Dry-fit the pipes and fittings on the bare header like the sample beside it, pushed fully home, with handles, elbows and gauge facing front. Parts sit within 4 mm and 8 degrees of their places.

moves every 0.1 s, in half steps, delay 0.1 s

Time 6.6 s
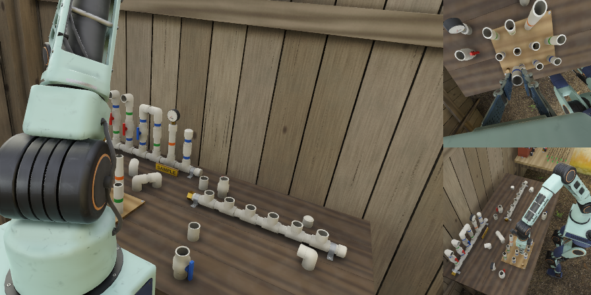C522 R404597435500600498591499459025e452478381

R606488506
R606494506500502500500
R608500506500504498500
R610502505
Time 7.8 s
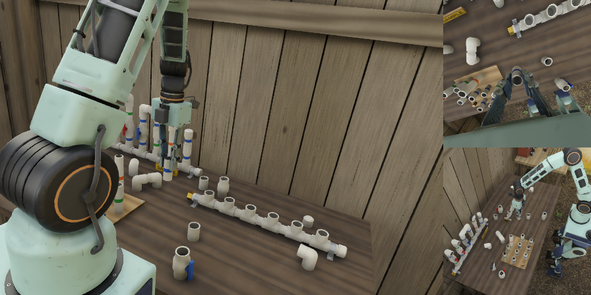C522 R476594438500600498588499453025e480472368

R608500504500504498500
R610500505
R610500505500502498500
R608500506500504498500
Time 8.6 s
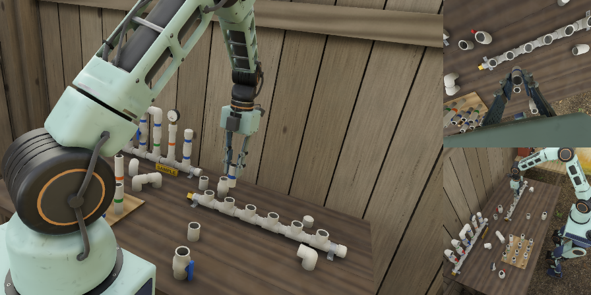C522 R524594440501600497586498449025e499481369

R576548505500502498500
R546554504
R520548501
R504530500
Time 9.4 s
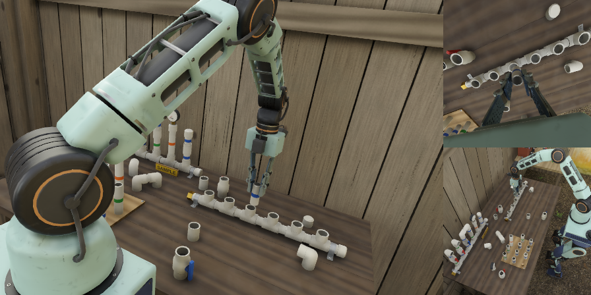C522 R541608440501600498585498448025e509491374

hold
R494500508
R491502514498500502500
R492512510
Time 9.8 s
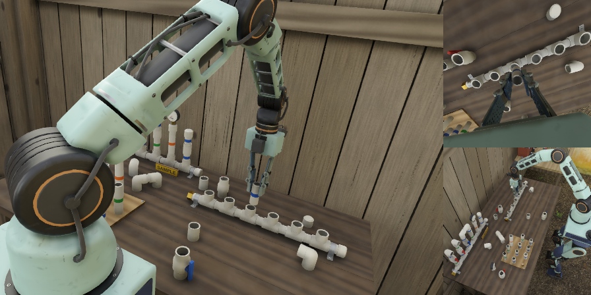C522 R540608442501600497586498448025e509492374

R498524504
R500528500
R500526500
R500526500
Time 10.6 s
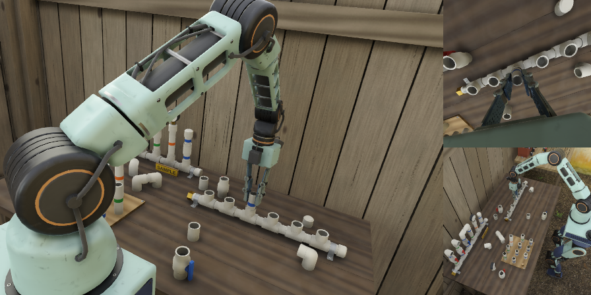C522 R540618442500600497585498448025e511497378

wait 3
R500504500500500500515
R500502500
R500500500
R500498500
R500492500
R500472500
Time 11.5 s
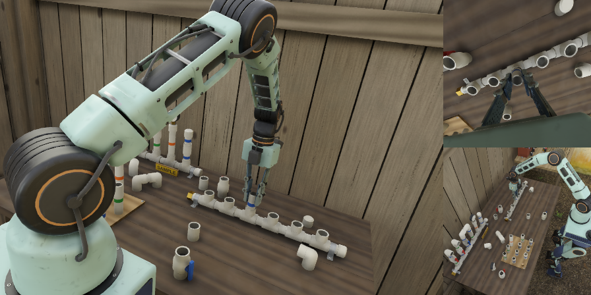C522 R540618442500600497585498448027e511497379

R498454500
R488442498
R470442499
R440458498
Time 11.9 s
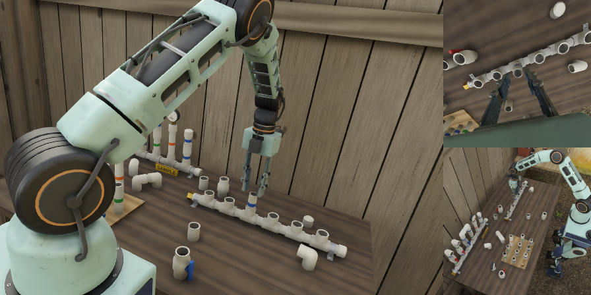C522 R538607442500600497585498448041e508492376

R412474498500498500500e463462485
R400488496500496500500
R398496496500496502500
R394500498500496502500
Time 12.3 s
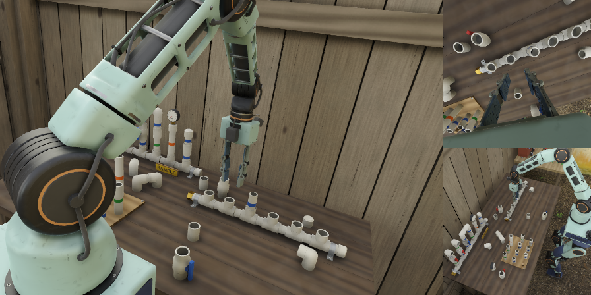C522 R519602442501600497586498450041e500484373

R396502496
R396500496500496502500
R394500496500496502500
R396500496498496500500
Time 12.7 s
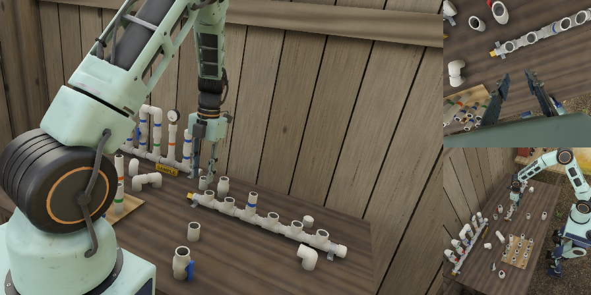C522 R495602441500600498588499452041e490479373

R398500498498496500500
R396500498500496502500
R396500496500496502500
R396500496500496502500
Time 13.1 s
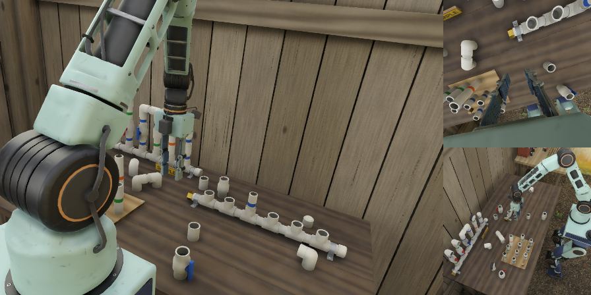C522 R472602440501600497589498455041e480476375

R394500496500496502500e466500511
R394500496e467502513
R398502496500496500500e463504516
R394502496
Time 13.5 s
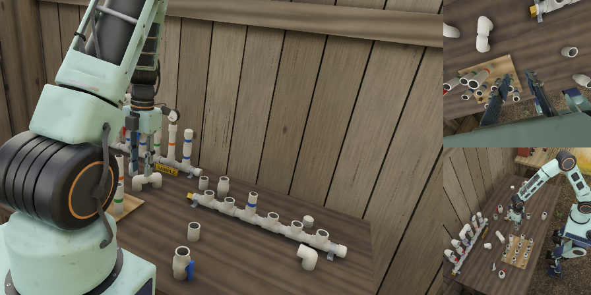C522 R449602440501600497590498457041e472476377

R396506496500496502500
R408520498
R422536497
R452542500
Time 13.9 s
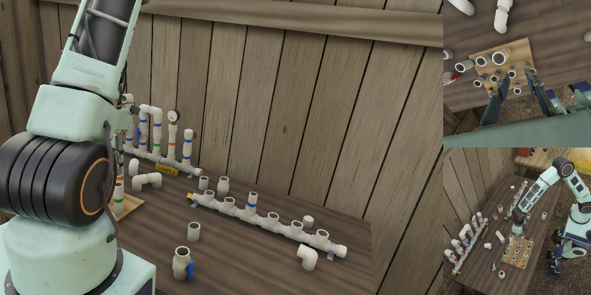C522 R428606439501600497591498459041e463478382

R480538501
R496528500
R500516500
hold
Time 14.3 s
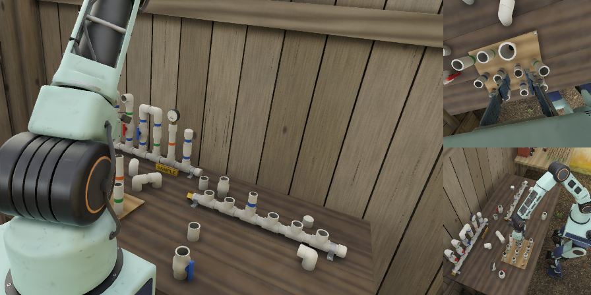C522 R423613439500600497591499459041e459482387

R502502500
hold
R500500500500498500500
hold
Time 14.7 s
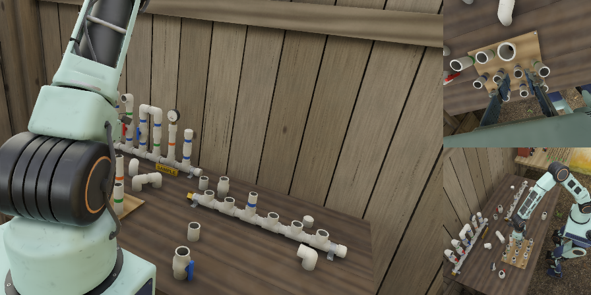C522 R423613439500600497591499459041e459483388

R500500498
R502500496
R502502492502500498500
R502514494
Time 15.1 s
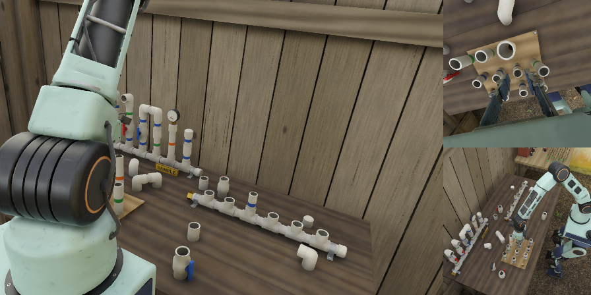C522 R424613438500600498592499460041e459482387

R500530498
R500546500
R500550500
R500538500
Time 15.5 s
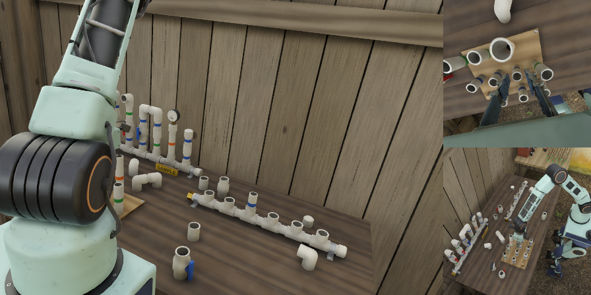C522 R424621438501600498592498460041e457485390

R498520500500500500473
R500506500
R500498500
hold
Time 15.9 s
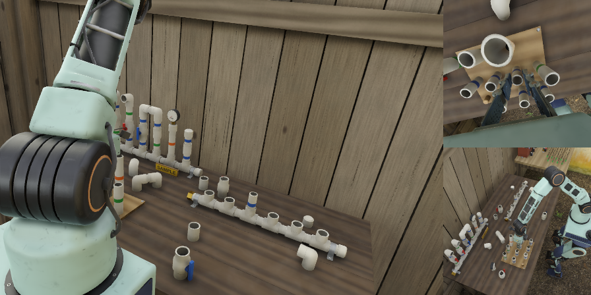C522 R423625438501600498592498460026e456488393

R500492500
R500472500
R502450500
R508424500e523464463
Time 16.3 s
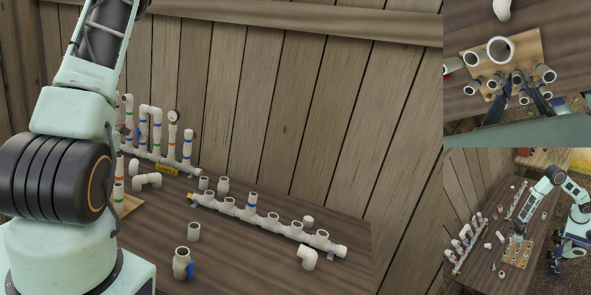C522 R424620438501600498592498460025e456486391

R514406501
R532400503498502500500
R550408502498504500500
R572426505
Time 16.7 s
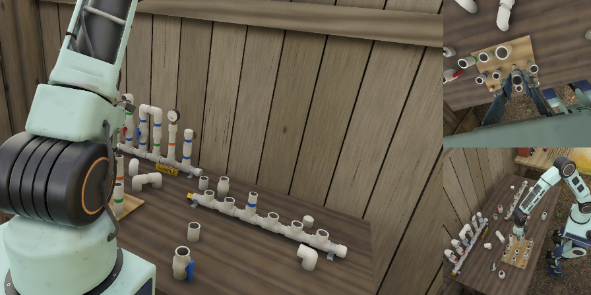C522 R429601438501600498591498459025e461477381

R588444504498504500500
R598466500
R606482496500504498500
R606498492500504498500
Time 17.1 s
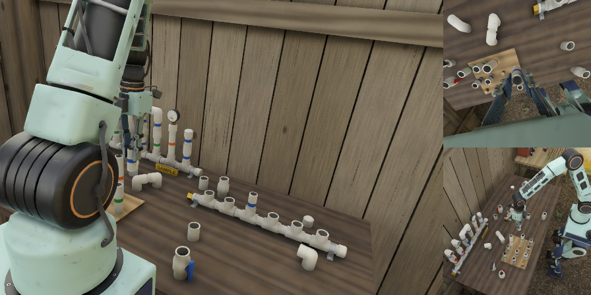C522 R448590438500600498590499457025e468471371

R606508492500504498500
R606516494500504500500
R604520496500504500500
R604522502500504498500e544514504
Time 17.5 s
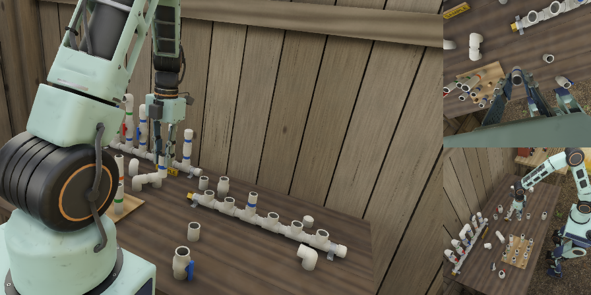C522 R472592437500600498589499454025e475470367

R604522508500504498500
R605520516500504498500
R603518522500504498500
R601518530502504498500
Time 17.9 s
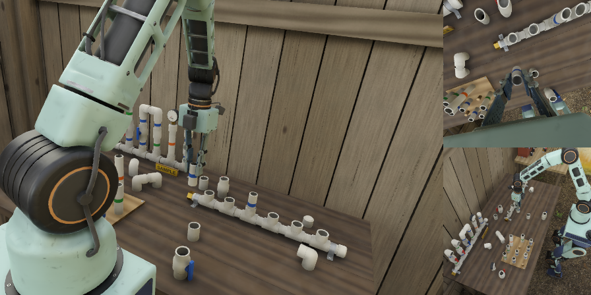C522 R495596439500600497587498451025e485474369

R599520532502504500500
R595524534
R589528534500502498500
R563530527
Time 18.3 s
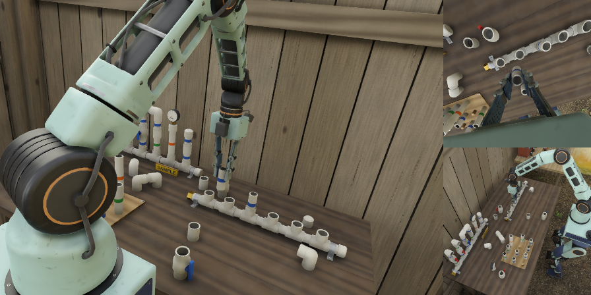C522 R516601446500600497586499449025e496483375

R533528515502502498500
R512522506
R502514500
hold
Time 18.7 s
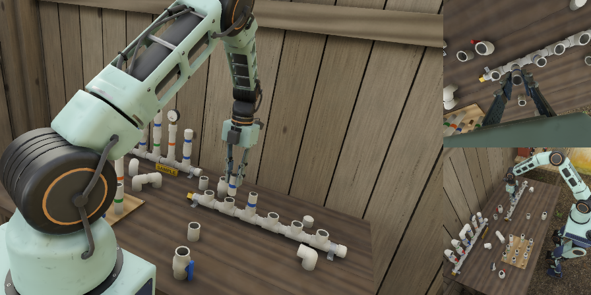C522 R523607449501600498586498448025e501489379

hold
R500500500
hold
R500500502
R496500504
R494502506500500502500
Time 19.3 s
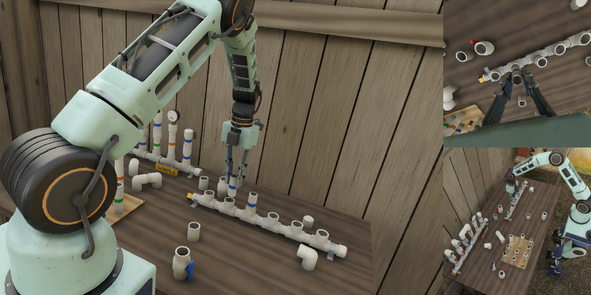C522 R523607449501600498586498448025e501490379

R496514506
R500526502
R500530500
R500528500
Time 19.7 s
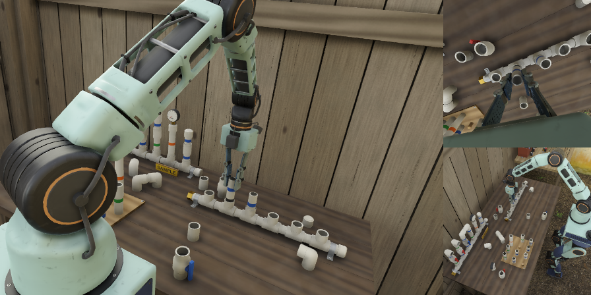C522 R522611450500600498586499448025e502491381

R500526500
R500526500
R500520500
R500514500
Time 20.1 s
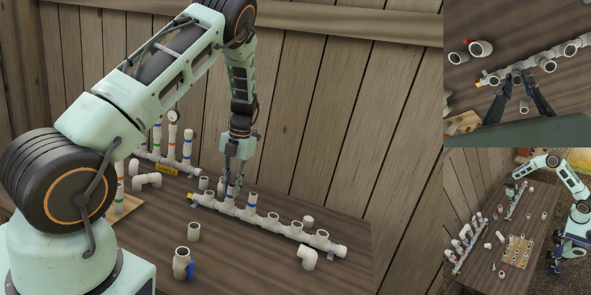C522 R522617450500600498586499448025e503494383

hold
R500506500
hold
hold
hold
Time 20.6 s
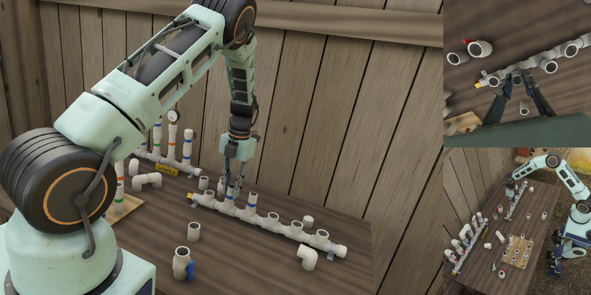C522 R522618450500600498586499448025e503495384

R500504500498500500515
R500502500
R500498500500500500500
R500494500
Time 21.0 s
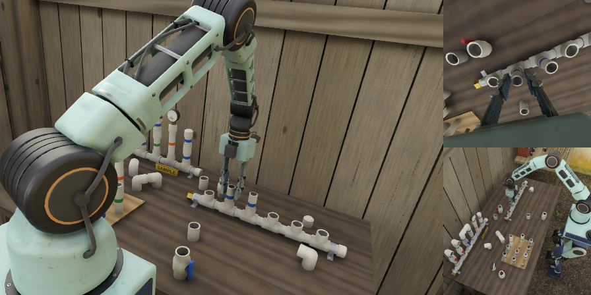C522 R522618450500600497586498449041e503495384

R500490500
R500474500
R498458500
R492452500
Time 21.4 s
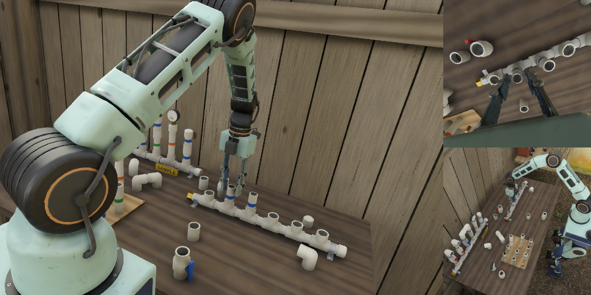C522 R522614450500600498586499448041e502493383

R478456501e491478484
R448464502
R420470503500498500500
R404476506500496500500
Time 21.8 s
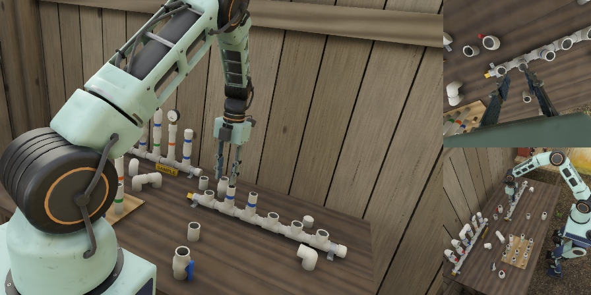C522 R514605450500600498586499449041e499488379

R400478506500494500503
R400482506
R398482504498496502503
R400482504498494502500
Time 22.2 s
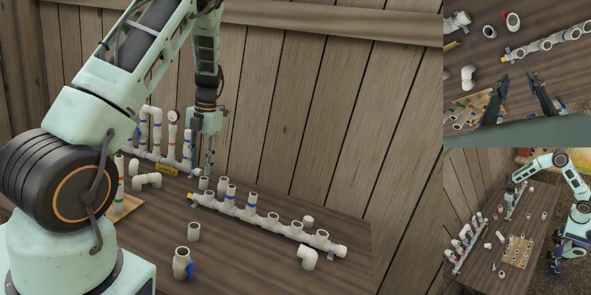C522 R492600452501600498587498452045e488482379

R398480504
R398480506500496500500
R400482506500494500500
R400482506
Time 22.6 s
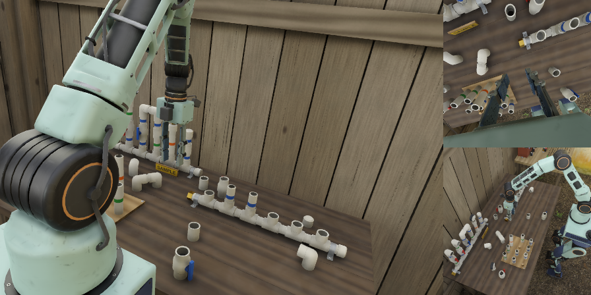C522 R470596453501600498589498455046e479479380

R400480504500496502500
R400482504500494502500e470502509
R402482506
R404486506500496500500
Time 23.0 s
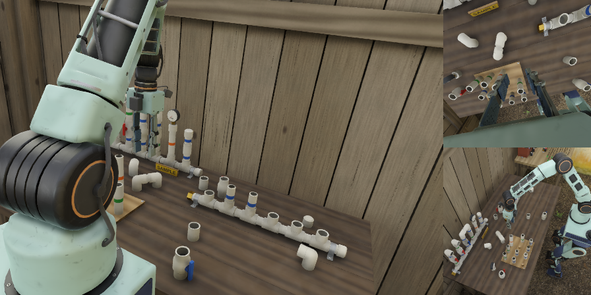C522 R448592454501600498591498458046e471478381

R410492504
R436504503
R464514503
R486516501
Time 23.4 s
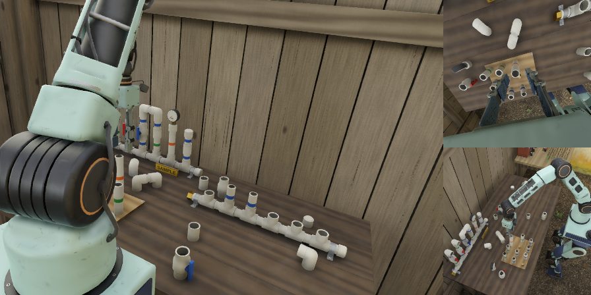C522 R431591455501600498592498460046e463480385

R496512500
R500506500
hold
hold
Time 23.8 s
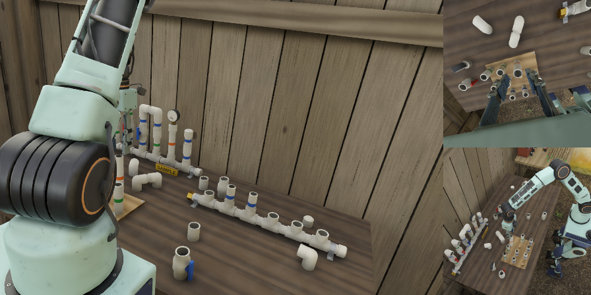C522 R430593455501600498591498460046e462481386

hold
R500514496
R502532494
R502546496
R500550500
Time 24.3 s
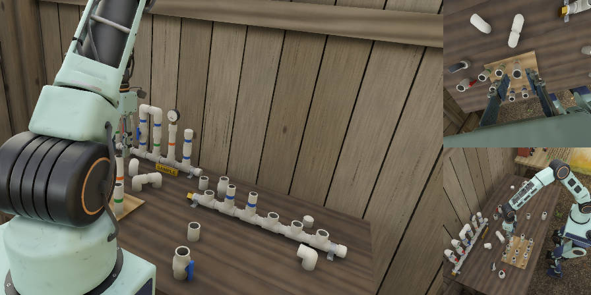C522 R430597454501600498591498460046e462482387

R500538500
R500520500500500500468
hold
hold
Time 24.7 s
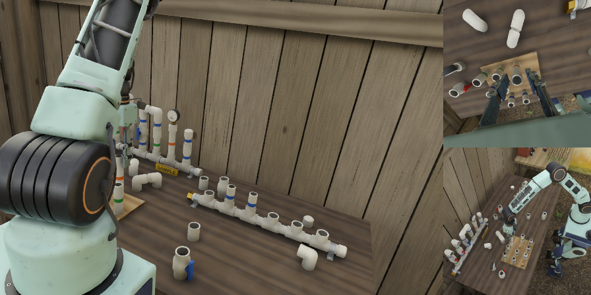C522 R431605454501600497592498460045e462485390

R500496500
R500492500
R500474500
R502452500
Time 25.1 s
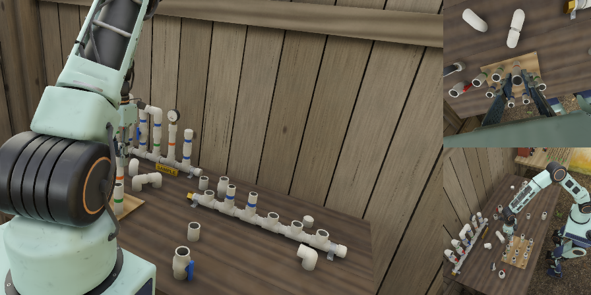C522 R430604454501600497592498460026e462485390

R512426498
R526412495
R550420490
R571434485498502500500
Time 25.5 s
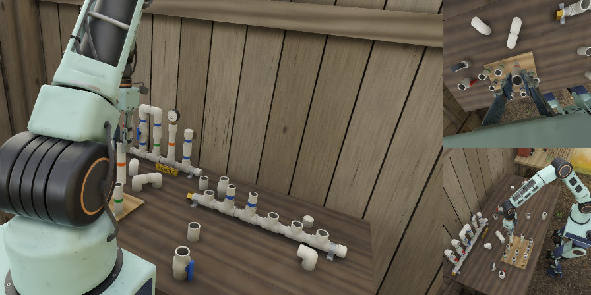C522 R433589453501600498592498460025e463479383

R589454482e538476458
R599470482498502500500
R603484482500504500500
R601492482
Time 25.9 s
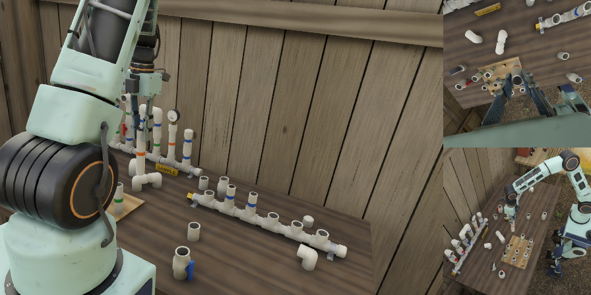C522 R452578450500600497591499459025e470473373

R601496482500502498500
R601498482498504498500
R601496482
R601496480500502500500
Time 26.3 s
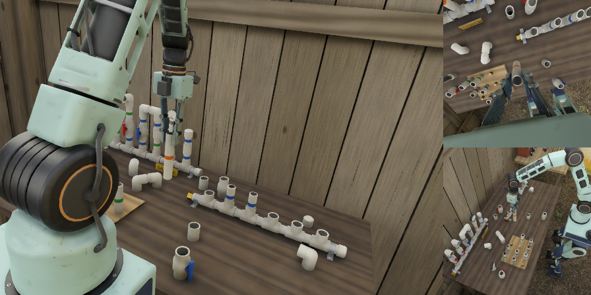C522 R474577446500600497590499456025e476471367

R605496480
R603496482500504498500
R603496482
R601496480500502498500
